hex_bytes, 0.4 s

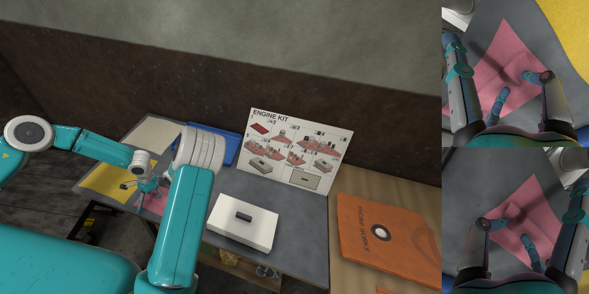R -131 765 390, 0 100 1, -96 0 28, 31, tips 0 -22 123, 97 0 108, 0 22 123, -95 0 110. L -268 767 444, 0 100 1, -92 0 38, 31, tips 0 22 123, 94 0 110, 0 -22 123, -90 0 114. Base. Camera 782, 2 72 69, 100 -3 0

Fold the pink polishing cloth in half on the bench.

80184180B800800800E188008538008008008008007B58028008008007FD7C9805800800800E288007AE8018008008008008568027ED8007E6800800800
